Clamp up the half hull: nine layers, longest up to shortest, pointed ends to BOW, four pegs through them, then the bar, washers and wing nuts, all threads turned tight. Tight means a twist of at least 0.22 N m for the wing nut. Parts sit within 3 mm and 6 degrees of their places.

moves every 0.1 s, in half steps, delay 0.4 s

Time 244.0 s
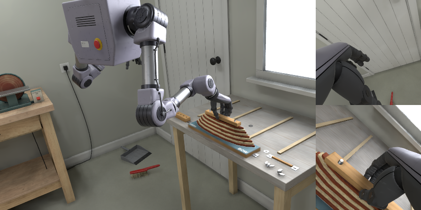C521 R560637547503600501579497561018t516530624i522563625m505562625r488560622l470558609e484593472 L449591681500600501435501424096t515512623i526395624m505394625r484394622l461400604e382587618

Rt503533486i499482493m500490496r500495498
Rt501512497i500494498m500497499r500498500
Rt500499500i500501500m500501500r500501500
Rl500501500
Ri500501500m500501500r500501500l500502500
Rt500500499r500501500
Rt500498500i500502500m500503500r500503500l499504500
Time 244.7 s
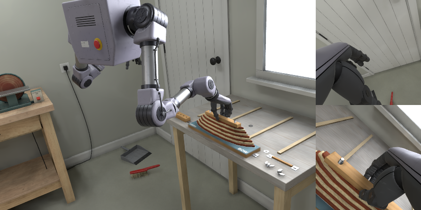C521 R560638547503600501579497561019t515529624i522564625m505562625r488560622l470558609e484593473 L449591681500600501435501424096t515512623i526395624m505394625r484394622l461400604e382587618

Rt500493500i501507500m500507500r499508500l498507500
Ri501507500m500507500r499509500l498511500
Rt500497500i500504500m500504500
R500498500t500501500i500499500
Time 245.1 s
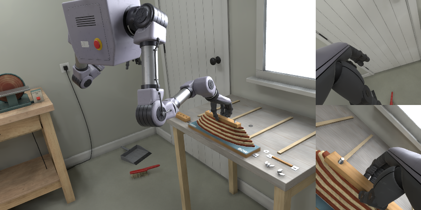C521 R560638547503600501579497561023t516527624i522566625m505564625r488562622l469560609e484593473 L449591681500600501435501424096t515512623i526395624m505394625r484394622l461400604e382587618

R500482500
R500464500
R500458500
R500464500
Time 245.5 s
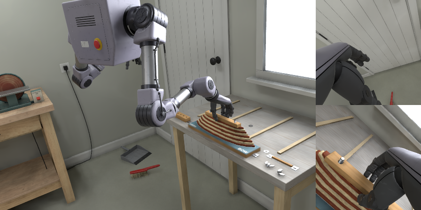C521 R560638547503600501579497561034t516522624i523572625m505570625r487571622l467571609e484593473 L449591681500600501435501424096t515512623i526395624m505394625r484394622l461400604e382587618

R500478500
hold
hold
hold
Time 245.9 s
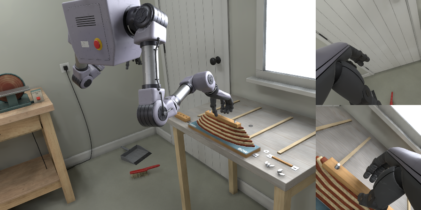C521 R560630547503600501579497561032t516523624i523570625m505570625r487571622l467571609e485592471 L449591681500600501435501424096t515512623i526395624m505394625r484394622l461400604e381587618

Rt499499501i500502501m500499500
Rt499492502i501510502m500492496r500494497l500499500
Rt499479502i502522502m500481479r502478485l503486495
Rt500471499i503528499m500475460r502471467l506470480
Rt500473497i502524497m500483458r501476454l506469462
Rm500495475r500491461l503483460
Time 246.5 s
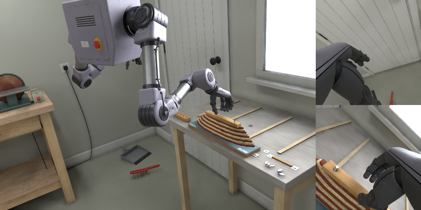C521 R560629547503600501579497561033t515522624i523572626m505570625r487571622l467571609e486592471 L449591681500600501435501424096t515512623i526395624m505394625r484394622l461400604e382587618

Rm500498491r500499478l500495474
Rm500499495l500501487
Rm500499496r500500498l500500494
R505500503t501508501i500497501r500500499
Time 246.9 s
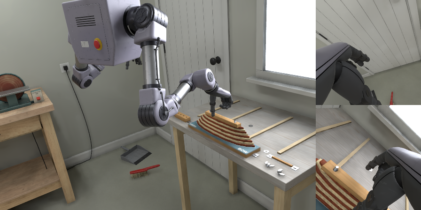C521 R560629547503600501579497561066t515492624i526602625m505544582r489539580l473538580e486592471 L449591681500600501435501424096t515512623i526395624m505394625r484394622l461400604e382587618

R515500506500498500500t500512501i499493501l500500499
R525500509t500513501i499490501
R527500509498498501500t500511497i499490500
R527502509t500511491i499491497
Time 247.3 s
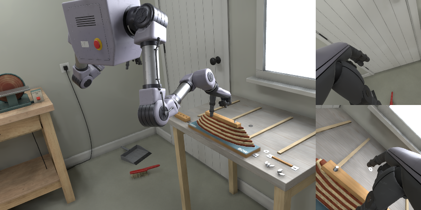C521 R560629547503600501579497561071t514488623i526605625m505543575r489540567l473537560e486593471 L449591681500600501435501424096t515512623i526395624m505394625r484394622l461400604e382587618

R527504509500498500500t500511487i499490493
R526506507t500510487i499490489
R525506509500498500500t500510492i499490487
R525510509t500510496i499491490
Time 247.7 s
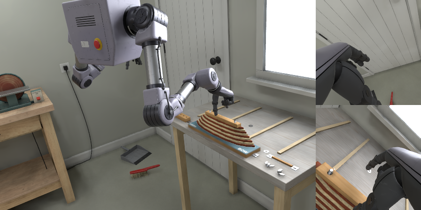C521 R565629549502600501578498562049t515504623i525593626m505543575r489540566l473537560e493593472 L449591681500600501435501424096t515512623i526395624m505394625r484394622l461400604e381587618

R526510510500498500500t500503499i499491495
R525512509500498500500t501503500i500497499
R523512510500498500500t500502500i499496500
R523512507500498500500i500498499
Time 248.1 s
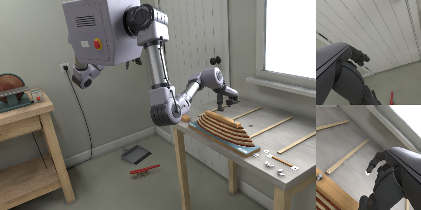C521 R570631550502600501577498563028t515518609i524578612m505543575r489540566l473537560e499593473 L449591681500600501435501424096t515512623i526395624m505394625r484394622l461400604e381587618

R522514508500498500500t500509497i499490496m500500497r500500498l500500498
R522514508500498500500t500499500i500498500m500501500r500500499l500501500
R522516508500498500500t501502499i500496499m500500499l500500499
R522516508500498500500t500496501i500504502m500500501r500500501l500500501
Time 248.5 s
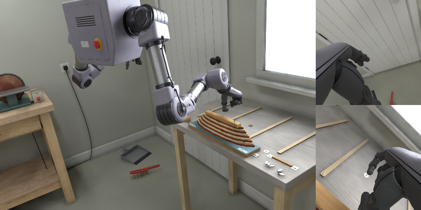C521 R575633552502600500577499564020t515522608i523572610m505543575r489540566l473537560e504594475 L449591681500600501435501424096t515512623i526395624m505394625r484394622l461400604e382587618

R521518507500498500500m500500501
R521518507500498500500
R521516507500498500500
R522516508500498500500
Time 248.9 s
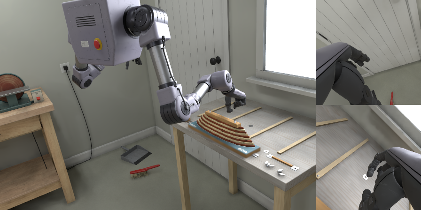C521 R580636554501600500576499566015t516525608i523567608m505544573r489540565l473538559e507594478 L449591681500600501435501424096t515512623i526395624m505394625r484394622l461400604e382587618

R522516508500498500500
R521516507500498500500
R521516507500498500500
R522516508500498500500
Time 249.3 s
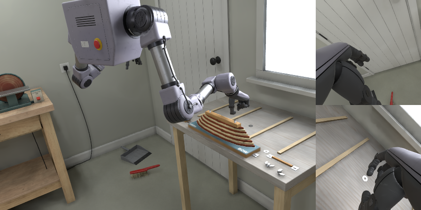C521 R584640555501600500575499567019t515523608i523570609m505544574r489540566l473538559e510595481 L449591681500600501435501424096t515512623i526395624m505394625r484394622l461400604e382587618

R522518508
R521516507500498500500
R521516507
R522516508500498500500
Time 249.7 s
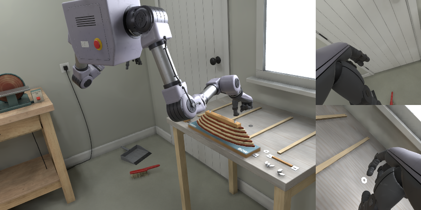C521 R590644557501600500573499568019t515523608i523570609m505544574r489540566l473538559e513595484 L449591681500600501435501424096t515512623i526395624m505394625r484394622l461400604e382587618

R520518509500498500500
R519516508
R521516507500498500500
R522516505
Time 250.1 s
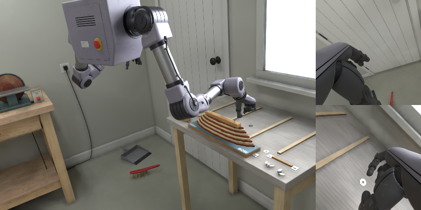C521 R593647559500600500573500569019t515523608i523570609m505544574r489540566l473538559e516595488 L449591681500600501435501424096t515512623i526395624m505394625r484394622l461400604e382587618

R522516508500498500500
R521518507
R519518508500498500500
R518520506
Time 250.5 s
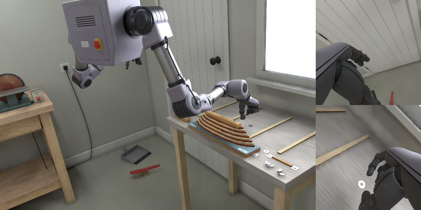C521 R598651560500600500571500570019t515523608i523570609m505544574r489540566l473538559e519595491 L449591681500600501435501424096t515512623i526395624m505394625r484394622l461400604e382587618

R514524504
R507526502
R503528500
R500528500
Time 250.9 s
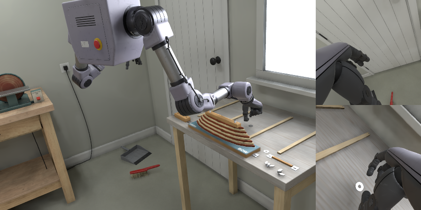C521 R602654562500600500571500571019t515523608i523570609m505544574r489540566l473538559e522595496 L449591681500600501435501424096t515512623i526395624m505394625r484394622l461400604e382587618

R500528500
R501524502
R500520500
R500514500
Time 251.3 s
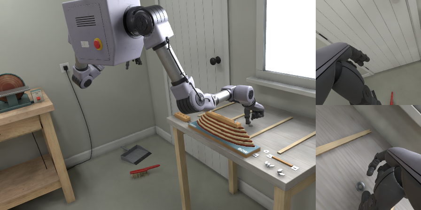C521 R603660562500600500571500571019t515523608i523570609m505544574r489540566l473538559e522595499 L449591681500600501435501424096t515512623i526395624m505394625r484394622l461400604e382587618

hold
hold
hold
Rt500503501i500497501
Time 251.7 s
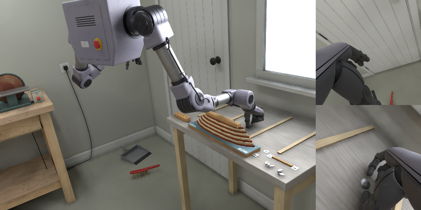C521 R604665562500600500571500571019t515523608i523570609m505544574r489540566l473538559e522595501 L449591681500600501435501424096t515512623i526395624m505394625r484394622l461400604e382587618

Rt500505501i500496501
hold
Rt500503500i500495500
Ri500495500
Rt500501500i500495500
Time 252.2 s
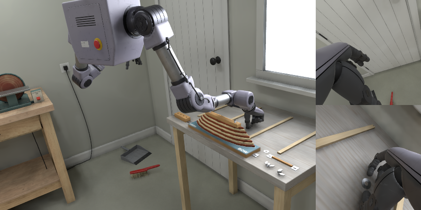C521 R604665563500600500571500571015t515525608i523567609m505544574r489540566l473538559e522595501 L449591681500600501435501424096t515512623i526395624m505394625r484394622l461400604e381587618

Rt500502500i500495500
Rt500503500i500495500
Rt500504500i500495500
R499500498t500499500i500499500
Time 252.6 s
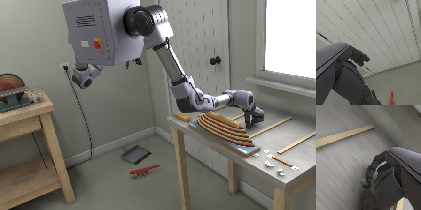C521 R604665563500600500571500571010t516528608i522562609m505544574r489540566l473538559e522595501 L449591681500600501435501424096t515512623i526395624m505394625r484394622l461400604e381587618

R499502498t500502499i500498498m500500498r500500499l500500499
Rt501504498i500497497m500500497r500500497l500500497
Rt501505498i500496498m500500497
Rm500500497r500500497
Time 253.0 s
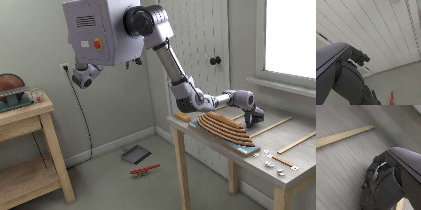C521 R604665563500600500571500571007t515529609i522559610m505544574r489540566l473538559e522595501 L449591681500600501435501424096t515512623i526395624m505394625r484394622l461400604e381587618

Rm500500497r500500497l500500498
Rm500500497l500500498
Rm500500497r500500497l500500498
R500494500m500500497r500501497l500501498
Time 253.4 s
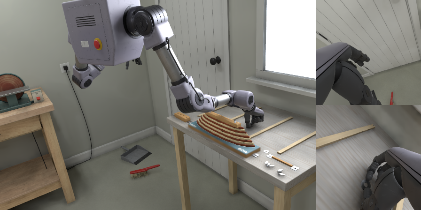C521 R604665562500600500571500571007t515529608i522559609m505544571r489540563l473538557e522595501 L449591681500600501435501424096t515512623i526395624m505394625r484394622l461400604e382587618

R500480500
R490458500500498500500i500495498m500500497l500501498
R470438501500494500500r500501499
R444432501500490500500
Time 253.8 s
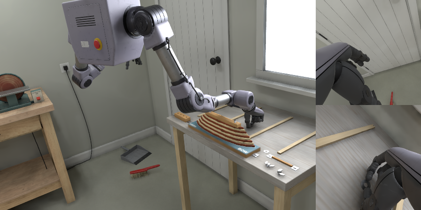C521 R603665562500600500571500571007t515529608i522559610m505544567r489540559l473538554e522595501 L449591681500600501435501424096t515512623i526395624m505394625r484394622l461400604e382587618

R419438501498488501500
R402444502498486501500
R396450501501484502500
R396448501501484502500
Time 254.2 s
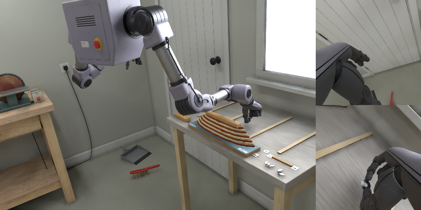C521 R598653562501600500568500573007t515529608i522559610m505544564r488542557l473539552e519596494 L450591681500600501435501424096t515512623i526395624m505394625r484394622l461400604e381587618

R396448501501484502500
R397448502500484503500
R399450501498484501500
R414464502500486500500
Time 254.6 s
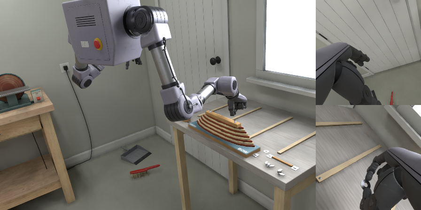C521 R577642562501600500560500580007t515529608i522559610m505544564r488542557l473539552e506597485 L449591681500600501435501424096t515512623i526395624m505394625r484394622l461400604e381587618

R437488501501490502500
R466504502
R487506500
hold
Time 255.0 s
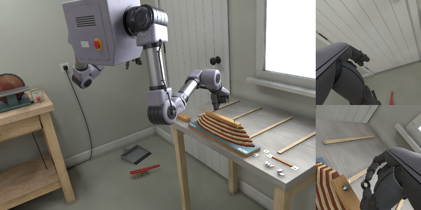C521 R557632562501600500551500586007t515529608i522559610m505544564r488542557l473539552e489598485 L449591681500600501435501424096t515512623i526395624m505394625r484394622l461400604e382587618

hold
hold
R501508502
R501514502
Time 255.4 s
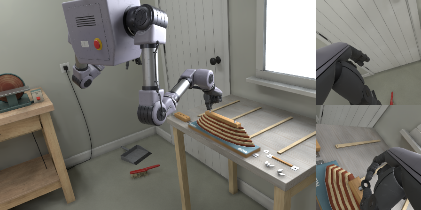C521 R552633562500600500550500587007t515529608i522559610m505544564r488542557l473539552e484598486 L449591681500600501435501424096t515512623i526395624m505394625r484394622l461400604e382587618

R501516502
R501514502
R500514500
R500512500
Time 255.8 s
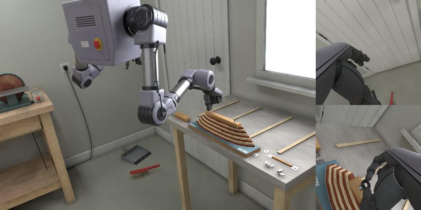C521 R553634562500600500550500587007t515529608i522559610m505544564r488542557l473539552e484598486 L449591681500600501435501424096t515512623i526395624m505394625r484394622l461400604e382587618

R500508500
R500504500
hold
hold
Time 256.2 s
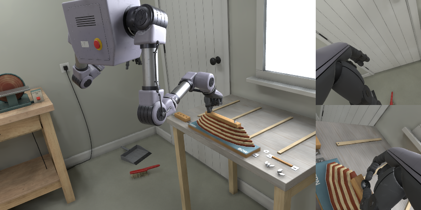C521 R553637562500600500550500587007t515529608i522558610m505544564r488542557l473539552e483598486 L449591681500600501435501424096t515512623i526395624m505394625r484394622l461400604e382587618

Rt501503500i500496498l500501500
Rt500501500i500499499
Rt500499500i500501500l500499500
Rl500499500
Rt500499499i500502500
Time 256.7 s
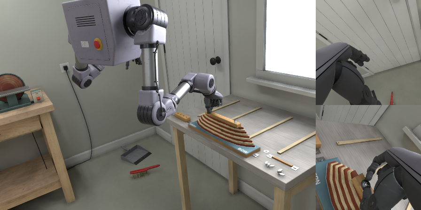C521 R553638562500600500550500587007t515529608i522558610m505544564r488542557l473539552e483598486 L449591681500600501435501424096t515512623i526395624m505394625r484394622l461400604e382587618

Rt500497500i501506500m500499504r500499503l500500503
Rt500494500i501509500m500500506r500499505l500499505
Rt500494501i501509500m500500506r500498506
Rm500500506r500499505l500499504
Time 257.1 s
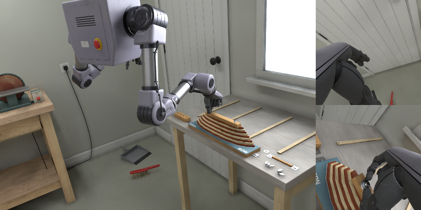C521 R553638562500600500550500587008t515528608i522559610m505544564r488542557l473538552e483598486 L449591681500600501435501424096t515512623i526395624m505394625r484394622l461400604e382587618

Rt500499500i500502500r500500504
R500496500t500501500m500500503l500500502
R502476499r500500501
R508456491
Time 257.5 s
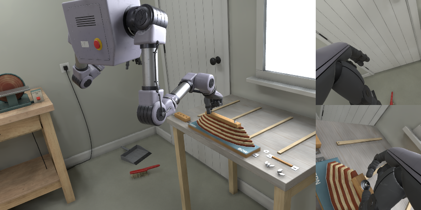C521 R553638562500600500550500587018t515523608i523568610m505544570r489540563l473538557e483598486 L449591681500600501435501424096t515512623i526395624m505394625r484394622l461400604e382587618

R529458462500506500500
R551476432498514501500
R562488415498518501500
R566490412500520500500
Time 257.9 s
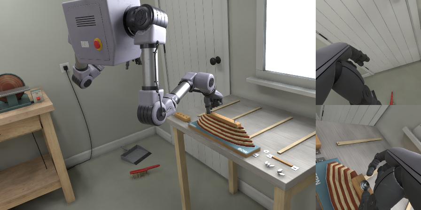C521 R553635562500600500550500587018t515523609i523569610m505543574r489540566l473537559e485597485 L449591681500600501435501424096t515512623i526395624m505394625r484394622l461400604e381587618

R564494413500520500500
R563498412499520498500
R561510419502518499500
R560524421502518499500
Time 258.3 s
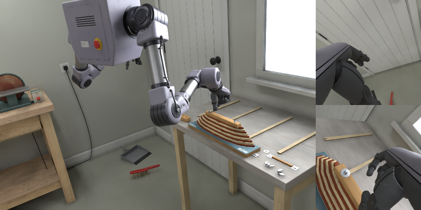C521 R563629548500600499558501582018t515523609i523569610m505543574r489540566l473537559e506584459 L449591681500600501435501424096t515512623i526395624m505394625r484394622l461400604e381587618

R557540424500520500500
R554552426500520500500
R551560429500520500500
R551562429499520498500
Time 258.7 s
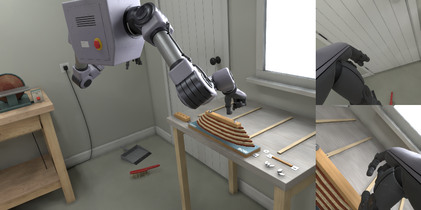C521 R576630531500600500568500573018t515523609i523569610m505543574r489540566l473537559e529556441 L449591681500600501435501424096t515512623i526395624m505394625r484394622l461400604e381587618

R551560432499518498500
R551562432499518498500
R546566438502516499500
R537572450502514499500
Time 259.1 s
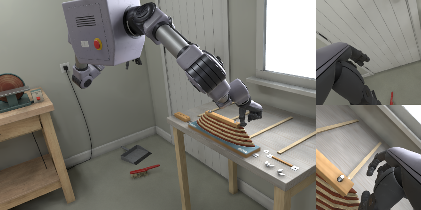C521 R588641515499600500578501563018t515523609i523569610m505543574r489540566l473537559e528555440 L449591681500600501435501424096t515512623i526395624m505394625r484394622l461400604e381587618

R520564474
R507550492
R500534500
R500520500
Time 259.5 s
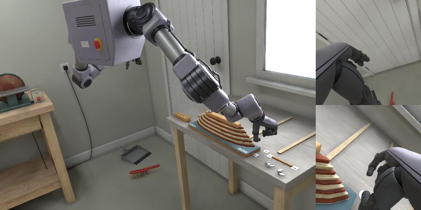C521 R598655502499600500585500553018t515523609i523569610m505543574r489540566l473537559e524566445 L449591681500600501435501424096t515512623i526395624m505394625r484394622l461400604e382587618

R500510500
hold
hold
Rt500501500i500499500
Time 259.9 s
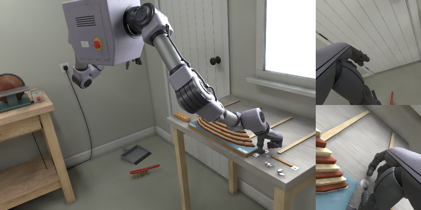C521 R600664500500600500586500551018t515523609i523569610m505543574r489540566l473537559e520573451 L449591681500600501435501424096t515512623i526395624m505394625r484394622l461400604e382587618

Rt500504500i500495500
R500500500
Rt500504500i500496500
Ri500496500
Rt500502500i500496500
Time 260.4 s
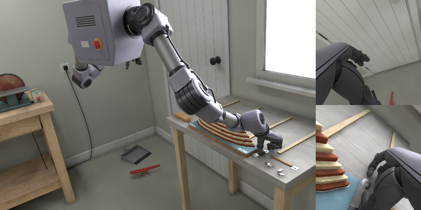C521 R600665500500600500586500551016t515524608i523568609m505543574r489540566l473537559e520573451 L449591681500600501435501424096t515512623i526395624m505394625r484394622l461400604e381587618

R500502500t500502500i500496500
Rt500503500i500496500
Rt500503500i500496500
Rt500501500i500499500
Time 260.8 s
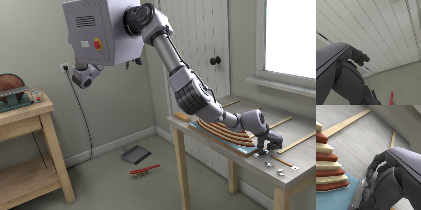C521 R600665500500600500586500551009t516528608i522562609m505543574r489540566l473537559e520573451 L449591681500600501435501424096t515512623i526395624m505394625r484394622l461400604e382587618

Rt501503499i500497498m500500497r500500497l500500498
hold
Rt501505498i500495498m500500497r500500497l500500497
Rm500500497r500500497
hold
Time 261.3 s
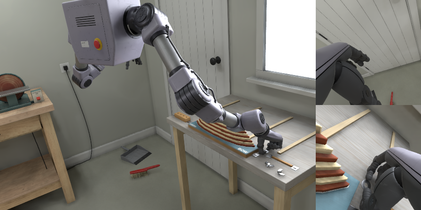C521 R600665500500600500586500551008t516529608i522560610m505543573r489540565l473537559e520573451 L449591681500600501435501424096t515512623i526395624m505394625r484394622l461400604e381587618

Rt500505499m500500497r500500497l500500498
hold
R499500498m500500497r500501498l500500498
R499488498
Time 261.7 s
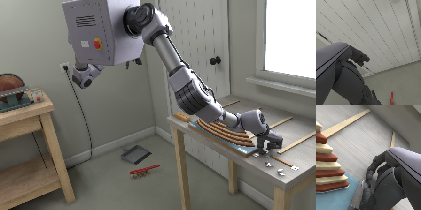C521 R600665500500600500586500551008t516529608i522560609m505544569r489540561l473537556e520573451 L449591681500600501435501424096t515512623i526395624m505394625r484394622l461400604e382587618

R496470501498502501500m500501498r500501499l500501498
R489444512500504500500
R476426524500508500500t502505498m500501499r500501499
R458420541500512500500
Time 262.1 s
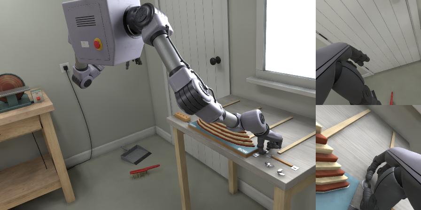C521 R600664500500600500586500551007t515529609i522560610m505544566r488541559l473537554e521573450 L449591681500600501435501424096t515512623i526395624m505394625r484394622l461400604e382587618

R444426555500516500500l500501499
R437428563500520500500
R436432564500520500500
R434434565501520502500
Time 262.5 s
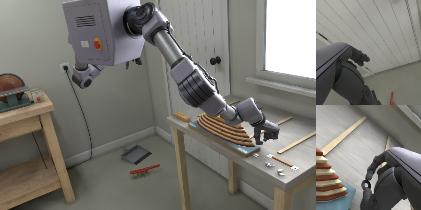C521 R595650504500600499589500546008t515529609i522559610m505545565r488542558l473538553e524561442 L450591681500600501435501424096t515512623i526395624m505394625r484394622l461400604e381587618

R436444564501518502500
R450470550498514501500
R466500532498508501500
R484508515
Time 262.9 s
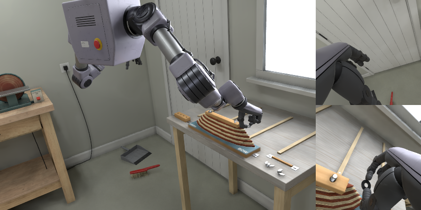C521 R582636517500600500594500533008t515529609i522559610m505545565r488542557l472539552e520562441 L450591681500600501435501424096t515512623i526395624m505394625r484394622l461400604e382587618

hold
hold
hold
R500508503
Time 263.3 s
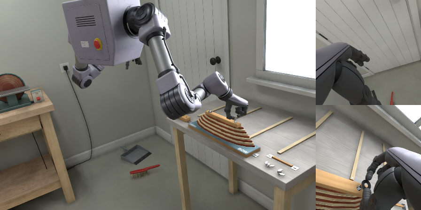C521 R574633525500600499597500526008t515529609i522559610m505545565r488542557l472539552e506576449 L449591681500600501435501424096t515512623i526395624m505394625r484394622l461400604e382587618

R500516503
R500518503
R500514500
R502512499
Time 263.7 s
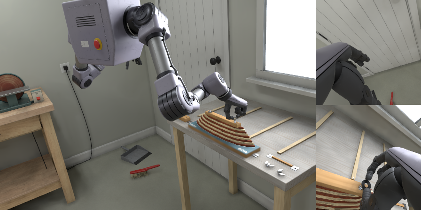C521 R574633525500600499596500526008t515529609i522559610m505545565r488542557l472539552e505577450 L449591681500600501435501424096t515512623i526395624m505394625r484394622l461400604e382587618

R500514500
hold
R498504501
hold
